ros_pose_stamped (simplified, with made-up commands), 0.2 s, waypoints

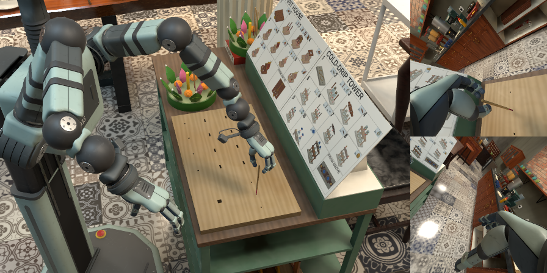R 444 -332 438, 0 0 -100, 100 0 0, 81, tips 13 -10 103, 18 89 104, 3 90 105, -11 90 102. L 608 118 161, 0 0 -100, -93 37 0, 23, tips 13 -22 104, 20 -58 105, 5 -58 105, -8 -34 55. Base. Camera 695 -876 1214, -19 71 -68, 97 24 -2
right_pose: {position: {x: 0.4439, y: -0.3319, z: 0.4378}, orientation: {x: -0.707, y: -0.707, z: 0.000, w: 0.001}}
right_gripper: {position: 0.0806}
right_thumb: {thumb_x: 0.0125, thumb_y: -0.0103, thumb_z: 0.1033}
right_index: {index_x: 0.0178, index_y: 0.0890, index_z: 0.1043}
right_middle: {middle_x: 0.0033, middle_y: 0.0896, middle_z: 0.1053}
right_ring: {ring_x: -0.0105, ring_y: 0.0899, ring_z: 0.1022}
left_pose: {position: {x: 0.6081, y: 0.1180, z: 0.1612}, orientation: {x: 0.560, y: -0.829, z: 0.000, w: 0.002}}
left_gripper: {position: 0.0232}
left_thumb: {thumb_x: 0.0127, thumb_y: -0.0220, thumb_z: 0.1042}
left_index: {index_x: 0.0197, index_y: -0.0577, index_z: 0.1050}
left_middle: {middle_x: 0.0055, middle_y: -0.0579, middle_z: 0.1049}
left_ring: {ring_x: -0.0083, ring_y: -0.0337, ring_z: 0.0551}
base: {forward: 0.0000, left: 0.0000, turn_left: 0.000}

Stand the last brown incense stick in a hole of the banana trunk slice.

right_pose: {position: {x: 0.4435, y: -0.3311, z: 0.4381}, orientation: {x: -0.707, y: -0.707, z: 0.000, w: 0.001}}
left_pose: {position: {x: 0.6075, y: 0.1183, z: 0.1571}, orientation: {x: 0.560, y: -0.828, z: 0.001, w: 0.001}}
left_gripper: {position: 0.0194}
left_thumb: {thumb_x: 0.0127, thumb_y: -0.0240, thumb_z: 0.1042}
left_index: {index_x: 0.0197, index_y: -0.0547, index_z: 0.1050}
left_middle: {middle_x: 0.0055, middle_y: -0.0549, middle_z: 0.1049}
left_ring: {ring_x: -0.0083, ring_y: -0.0337, ring_z: 0.0552}
base: {forward: -0.0001, left: 0.0003, turn_left: 0.000}
